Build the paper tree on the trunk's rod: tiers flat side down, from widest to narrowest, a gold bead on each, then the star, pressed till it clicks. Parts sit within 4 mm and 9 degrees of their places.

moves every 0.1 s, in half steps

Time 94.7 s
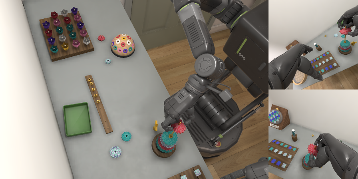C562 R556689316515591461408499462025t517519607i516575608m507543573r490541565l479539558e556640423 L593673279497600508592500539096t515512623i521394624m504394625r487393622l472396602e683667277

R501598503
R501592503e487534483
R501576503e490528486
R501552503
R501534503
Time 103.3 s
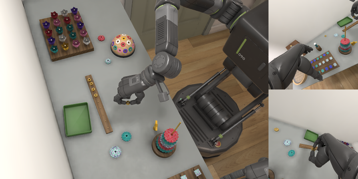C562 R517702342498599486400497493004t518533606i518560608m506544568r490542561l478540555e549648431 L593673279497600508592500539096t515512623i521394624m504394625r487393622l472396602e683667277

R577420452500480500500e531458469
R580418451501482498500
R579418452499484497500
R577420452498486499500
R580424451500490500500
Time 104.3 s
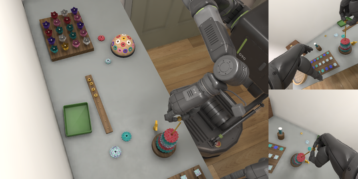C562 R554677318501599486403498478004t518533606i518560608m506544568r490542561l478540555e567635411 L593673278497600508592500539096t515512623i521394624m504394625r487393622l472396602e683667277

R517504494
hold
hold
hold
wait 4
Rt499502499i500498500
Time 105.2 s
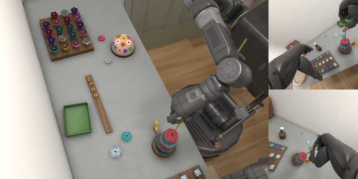C562 R555678317501599486403498478004t518533606i518560608m506544568r490542561l478540555e568635409 L593673279497600508592500539096t515512623i521394624m504394625r487393622l472396602e683667277

hold
hold
R500506504
R500516504
R500528504498500499500
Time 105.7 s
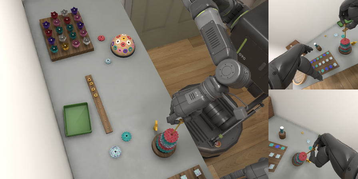C562 R555680318501599486403498478004t517533606i518560608m506544568r490542561l478540555e567635410 L593673279497600508592500539096t515512623i521394624m504394625r487393622l472396602e683667277

R500534504492500499500
R500544504480500497500
R499554504469500493500e463518537
R498568506469498493500
R500582506473498492500
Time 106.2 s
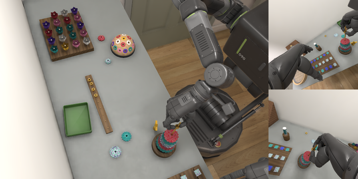C562 R555691317505595469402498478004t517533606i518560608m506544568r490542561l478540555e561639416 L593674279497600508592500539096t515512623i521394624m504394625r487393622l472396602e683667277

R502588505484500496500
R501586503
R501566503498500499500
R501542503
R500518504
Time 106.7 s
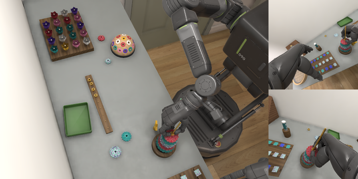C562 R555709317507593463403498478004t517533606i518560608m506544568r490542561l478540555e556647415 L593673279497600508592500539096t515512623i521394624m504394625r487393622l472396602e683667277

hold
hold
Rt500501499
R500494506i500499500
R496488522t500499500i500501500
R489480543t500498500
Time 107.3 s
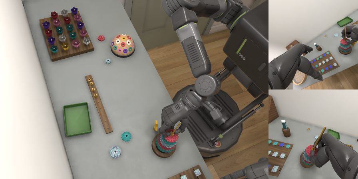C562 R555710317507593463403498478004t517533606i518560609m506544568r490542561l478540555e555647416 L593673279497600508592500539096t515512623i521394624m504394625r487393622l472396602e683667277

R473476567t500497500i500502499
R455478575500498500500t500493501i499508500m500500503r500500502l500500502
R430498540498492499500t499488500i498513499m500500504l500499503e476510553
R410520490498486499500t498484504i498516500m500500505
R400536453499482497500t499489501r499500502l501499502
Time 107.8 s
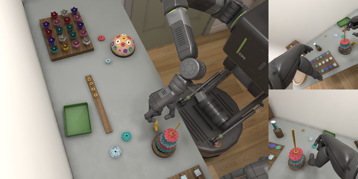C562 R544707329508592462403498475019t517523607i517570608m506544571r490542563l478540557e550648430 L593673279497600508592500539096t515512623i521394624m504394625r487393622l472396602e683667277

R401542440497482497500m500500502
R405544440496484499500t500499499l500500501
R408550443496486500500r500499501l500500501
R419560453
R428572463r500499501
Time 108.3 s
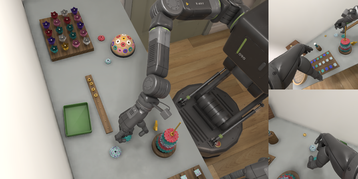C562 R519720314515592463408499461031t516515608i516579608m506544574r490541565l478539559e547664420 L593673279497600508592500539096t515512623i521394624m504394625r487393622l472396602e684667277

R441582474
R451584482r500500501
R466572489
R477552494
R488528498
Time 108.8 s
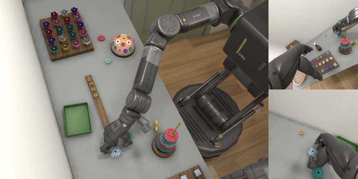C562 R508738309515591462408499461031t516515608i516579608m506544574r490540566l479539560e548679411 L593673279497600508592500539096t515512623i521394624m504394625r487393622l472396602e684667277

hold
R501500503500500500500
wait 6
R501496503
hold
hold
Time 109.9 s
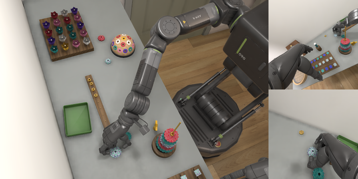C562 R507740309515591462408499461031t516515608i516579608m506544574r490540566l479539560e549680411 L593673279497600508592500539096t515512623i521394624m504394625r487393622l472396602e684667277

R499510502
R497522501
R497532503
R499526504
R501518503
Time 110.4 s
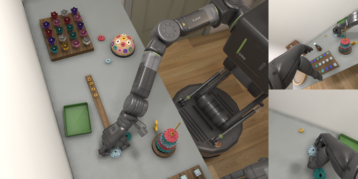C562 R507744309515592462408499461031t516515608i516579608m506544574r490540566l479539560e549683410 L593673279497600508592500539096t515512623i521394624m504394625r487393622l472396602e684667277

hold
hold
hold
Rt500503499i500497500
Rt501505499i501495500
hold
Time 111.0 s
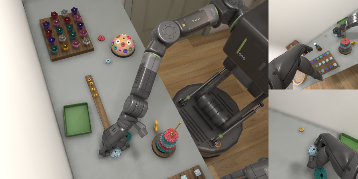C562 R507746309515591462408499461028t516517607i516576608m506544574r490540566l479539560e550684409 L593673279497600508592500539096t515512623i521394624m504394625r487393622l472396602e684667277

Rt501504499i501496499
Rt500502499i500498499
Rt499503499i500496498m500500497r500500497l500500498
Rl501500497
Rt500503499m500500497r500500497
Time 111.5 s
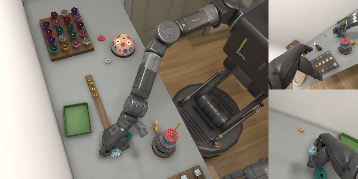C562 R507746309515591462408499461026t516518607i516575608m506544572r490540564l478539558e550684409 L593673279497600508592500539096t515512623i521394624m504394625r487393622l472396602e684667277

Rm500500497r500500497l501501497
hold
Rm500500497r500500497l500500498
Rm500500497r500501498l500501498
R500488504
R500470504
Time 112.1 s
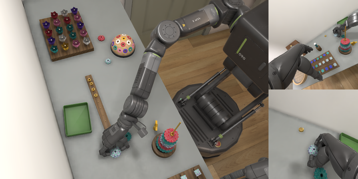C562 R507746309515591462408499461025t517519607i516575608m506544567r490541560l479540554e549684409 L593673279497600508592500539096t515512623i521394624m504394625r487393622l472396602e684667277

R505444504
R514420503
R528404506
R539398510e496430522
R549398512e500428523
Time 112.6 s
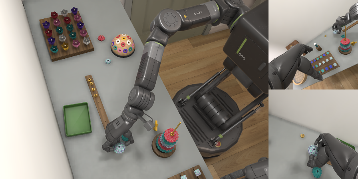C562 R511727309515591462408499462025t517519607i516575608m506544566r490541559l479541554e548672413 L593673279497600508592500539096t515512623i521394624m504394625r487393622l472396602e684667277

R552398510e505432521
R553398511e508438520
R555398512e511440517
R557398512e513442516 Le498498499
R555396512e517444513
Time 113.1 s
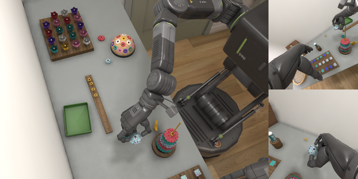C562 R524703312514591462408499462025t517519607i516575608m506544566r490541559l479541554e550655419 L593673279497600508592500539096t515512623i521394624m504394625r487393622l472396602e684667277

R556398510e519448511
R554398509e523448508
R562402512e525448507
R571414515e526450512
R579434516e524456511
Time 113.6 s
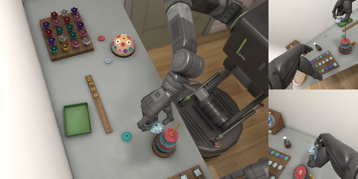C562 R538680314515591462408499462025t517519607i516575608m506544566r490541559l479541554e555642422 L593674279497600508592500539096t515512623i521394624m504394625r487393622l472396602e684667277

R588460515e522462510
R582486515e517472506
R562500512
R537504509
R517504506
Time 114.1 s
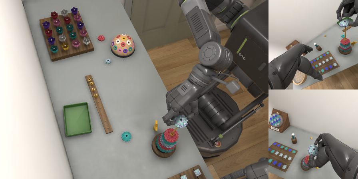C562 R555676316514591462408499462025t517519607i516575608m506544566r490541559l479541554e559636424 L593673279497600508592500539096t515512623i521394624m504394625r487393622l472396602e684667277

R507500505
hold
hold
hold
R501504503
R500514500
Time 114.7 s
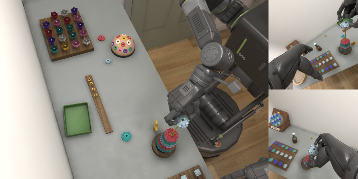C562 R556677317515591462408499461025t517519607i516575608m506544566r490541559l479541554e559636424 L593673279497600508592500539096t515512623i521394624m504394625r487393622l472396602e684667277

R499522502
R501526503
R501542503
R501560503
R500578504
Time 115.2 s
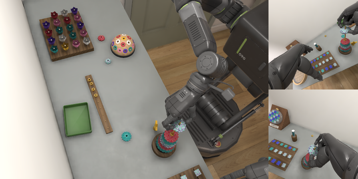C562 R556688316515592462408499461025t517519607i516575608m506544566r490541559l479541554e557639423 L593673279497600508592500539096t515512623i521394624m504394625r487393622l472396602e684667277

R500586504
R501580503e489526490
R501566503
R501546503
R500530504
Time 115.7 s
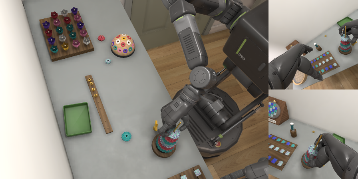C562 R556704316515591462408499461025t517519607i516575608m506544566r490541559l479541554e554645421 L593673279497600508592500539096t515512623i521394624m504394625r487393622l472396602e683667277

R500516504
hold
R499498502498500499500
hold
hold
R501494503t499501500i500498500
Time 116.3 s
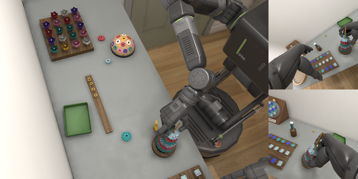C562 R555706316515591462408499461025t517519607i516575608m506544566r490541559l479541554e554646421 L593673279497600508592500539096t515512623i521394624m504394625r487393622l472396602e683667277

R501490503t501500500i500499500
R501486503t500499500i500501500
R501486503t500498500i500502500
R501484503t499497501i499503500
R499484502t499494504i499506505m500500503r500500502l500500502
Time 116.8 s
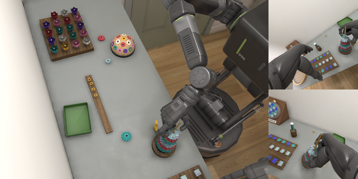C562 R556703316515591462408499461028t516517607i516577608m506544566r490541559l479541554e554645421 L593673279497600508592500539096t515512623i521394624m504394625r487393622l472396602e683667277

R499488504m500500505r500499504l500499504
Rt499497503m500500506r500499505
Rt499499502m500500505r500499504l501498503
R501498503r500500502l501499502
Rr500500502
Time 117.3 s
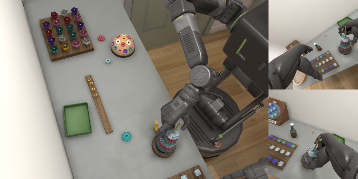C562 R555702316515591462408499461035t515512612i515582613m506543573r490540565l479539558e554645421 L593673279497600508592500539096t515512623i521394624m504394625r487393622l472396602e683667277

R498494512t501506495i501495495m500500501l500500501
R490488528t502512495i502489495
R478480554i502489496
R465476577t501509498i501491499
R448484590502500501500t501507499i500495500e481494587
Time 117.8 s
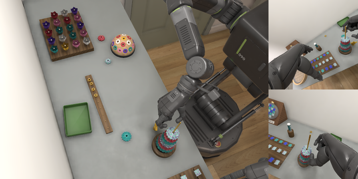C562 R552699325515591462408499462018t517524607i517570608m506543574r490540566l479539559e552644430 L593673279497600508592500539096t515512623i521394624m504394625r487393622l472396602e683667277

R432502588506500502500i500495500
R420524579511500504500t500498499i501496498m500500499r500500499
R411542568513500505500t499496500i500498500m500501500r499500500
R409552562514500507500t500501500i500499500m500501500r499500500
R407554562514500507500m500500501r500500501
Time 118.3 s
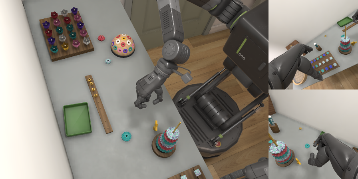C562 R532706343512594469408499461014t517525606i517565608m506544574r490540566l479539559e547648447 L593674279497600508592500539096t515512623i521394624m504394625r487393622l472396602e684667277

R409552562516500508500t500502500i500499500e489524530
R409552562516500508500t500505498i501493497m500500498r500500498l500500499
R410552561516500508500t500501500i500500501m499500500r500500499l501500500
R410552561514502507500i500501501m499500500
R408554560512502507500m500500501r500500501l500500501
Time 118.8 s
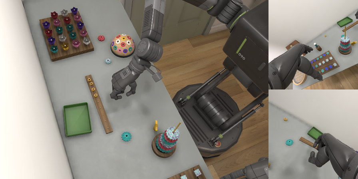C562 R510719358506598482408499461009t517530606i518564608m506544574r490540565l479539559e544655453 L593673279497600508592500539096t515512623i521394624m504394625r487393622l472396602e684667277

R408554560509500505500
R414556554505500504500e490532509
R421562546e491538507
R436562534e491536497
R454552521e491536495
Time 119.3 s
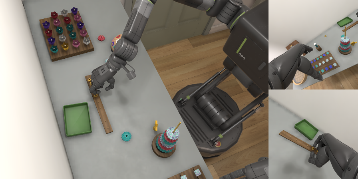C562 R489734370504599486408498461010t517529606i518565608m506544574r490540566l478539560e541664456 L593673279497600508592500539096t515512623i521394624m504394625r487393622l472396602e684667277

R473534509
R489514502
hold
hold
hold
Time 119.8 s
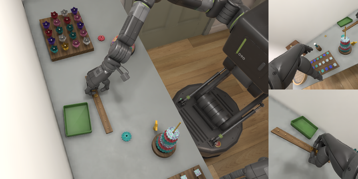C562 R486739371504599486408498461010t517529606i518565608m506544574r490540566l478539560e541667455 L593673279497600508592500539096t515512623i521394624m504394625r487393622l472396602e684667277

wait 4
R502498501
hold
hold
R491510497
R482522491
R484532492
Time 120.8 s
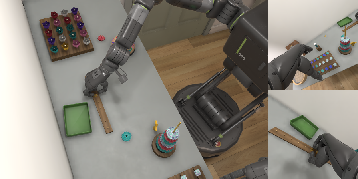C562 R483742370504599486408498461010t517529606i518565608m506544574r490540566l478539560e540669453 L593673279497600508592500539096t515512623i521394624m504394625r487393622l472396602e684667277

R492532497
R499522502
hold
hold
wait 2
Rt501499501
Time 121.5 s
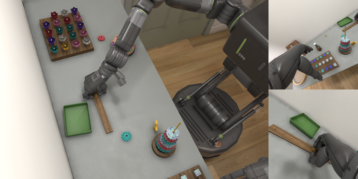C562 R483746370503599486408498461010t517529606i518565608m506544574r490540566l478539560e540671451 L593673279497600508592500539096t515512623i521394624m504394625r487393622l472396602e684667277

Rt501502501i500497500
Rt500505501i500495500
hold
Rt500504500i501494500
Rt500498499i500499499
Rt501499499i501497498m500500498r500500498l501500498
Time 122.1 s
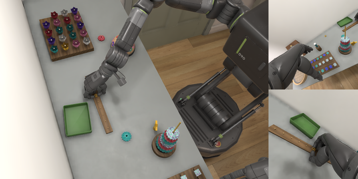C562 R483746370503599486408498462004t517532607i518560609m506544574r490540566l478539560e540671451 L593673279497600508592500539096t515512623i521394624m504394625r487393622l472396602e684667277

Ri500498498m500500497r500500497
Rt500502499m500500497l501500497
R502494501t500502500m500500497r500500497
R502478501m500500497r500501498l500501498
R503458499i500498500r500501498
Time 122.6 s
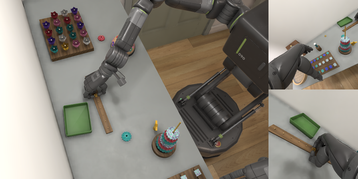C562 R483745370504599486408498462004t518533606i518560608m506544570r490540562l479539556e540671451 L593673279497600508592500539096t515512623i521394624m504394625r487393622l472396602e684667277

R514432492l500501499
R528416482
R548412469e511450493
R563418457e511446481
R572424448
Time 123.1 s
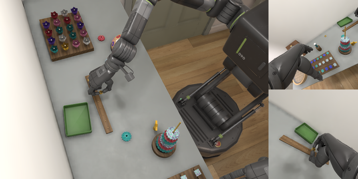C562 R489729365503599486408498462004t518533606i518560608m506544569r490541561l478540555e542661452 L593673279497600508592500539096t515512623i521394624m504394625r487393622l472396602e684667277

R575426447
R577426447
R574426448
R577426447
R575426447
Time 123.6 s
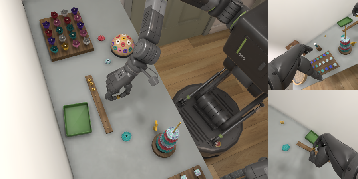C562 R507711352503599486408498462004t518533606i518560608m506544568r490541561l478540555e546650445 L593673279497600508592500539096t515512623i521394624m504394625r487393622l472396602e684667277

R577426447
R574426448e529456455
R574426448e532456452
R574426448e536458449
R576424449
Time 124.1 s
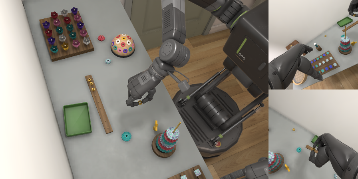C562 R527692338503599486408498462004t518533606i518560608m506544568r490541561l478540555e553639434 L593673279497600508592500539096t515512623i521394624m504394625r487393622l472396602e684667277

R574428450
R574432448
R577440447
R582458445
R579476448
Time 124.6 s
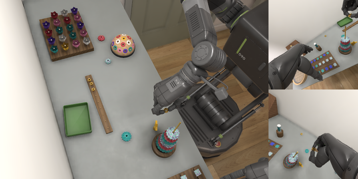C562 R545677324503599486408498462004t518533606i518560608m506544568r490541561l478540555e563632421 L593673279497600508592500539096t515512623i521394624m504394625r487393622l472396602e684667277

R563496457
R542504473
R522506487
hold
R501498503
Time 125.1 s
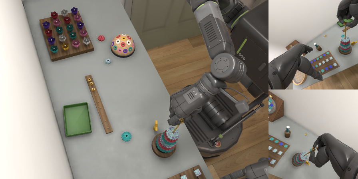C562 R555678317503599486408498462004t518533606i518560608m506544568r490541561l478540555e568632413 L593673279497600508592500539096t515512623i521394624m504394625r487393622l472396602e683667277

R501498503
Ri501497498r500501499
hold
hold
hold
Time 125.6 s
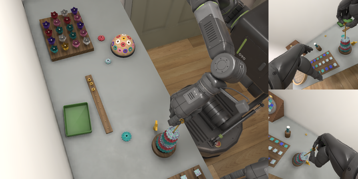C562 R555678317503599486408498461004t518533606i519559608m506544568r490542561l478540555e568632413 L593673279497600508592500539096t515512623i521394624m504394625r487393622l472396602e683667277

hold
R500498504
R500498506
hold
hold
hold
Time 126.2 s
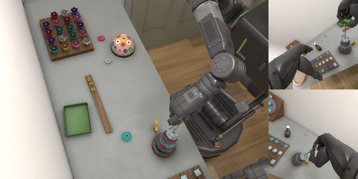C562 R555678317503599486408498461004t518533606i519559608m506544568r490542561l478540555e568632414 L593673279497600508592500539096t515512623i521394624m504394625r487393622l472396602e683667277

R501506503
R501514503
R501522503e499504497
R500526504496500499500e495504502
R500536504485500494500
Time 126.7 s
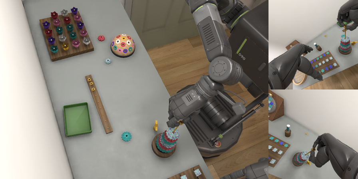C562 R555683317504599485408498461004t518533606i519559608m506544568r490542561l478540555e567632414 L593673279497600508592500539096t515512623i521394624m504394625r487393622l472396602e683667277

R499548504474500490500
R498558506469500486500
R500562506471498487500
R500568504480498491500
R501566503
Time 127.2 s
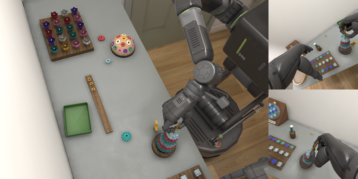C562 R555697317513593465408498461004t518533606i519559608m506544568r490542561l478540555e558638421 L593673279497600508592500539096t515512623i521394624m504394625r487393622l472396602e683667277

R501554503
R503534503
R501514503
hold
R500500504
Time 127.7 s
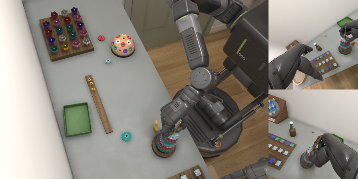C562 R555704317513593465408498461004t518533606i519559608m506544568r490542561l478540555e557642420 L593673279497600508592500539096t515512623i521394624m504394625r487393622l472396602e684667277

hold
hold
R499496502i500499500
R498492506t499500500i500499500
R492488521t500499500i500501500e500488517
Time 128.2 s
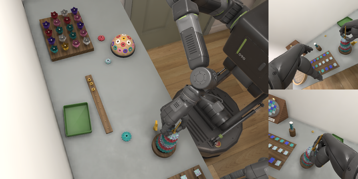C562 R555704317513593465408498461004t518532606i518560608m506544568r490542561l478540555e556642420 L593673279497600508592500539096t515512623i521394624m504394625r487393622l472396602e683667277

R483482541t500498500i500502499
R468480565t500497501i500503499
R452486578t500493500i499508500m500500502r500500502l500500502
R435520561498500499500t499489500i498512500m500500504
R425556530497500497500t497488500i498514500m500500505
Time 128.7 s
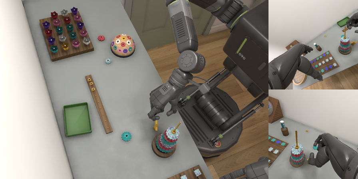C562 R544704331513592464408498461019t517523607i517570607m506544571r490541562l478540557e552641434 L593673279497600508592500539096t515512623i521394624m504394625r487393622l472396602e683667277

R423584501t498491500r500500502l500500502
R424590487497500497500r500500502
R427592484m500500501e479560477
R429592485496502499500r500499502l501499501
R435592487
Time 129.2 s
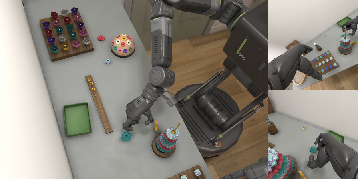C562 R526726327515591463408500461029t516517607i516577607m506544574r490541565l479540559e546656431 L593673279497600508592500539096t515512623i521394624m504394625r487393622l472396602e684667277

R442588489
R456570492
R472550496
R487526500
hold
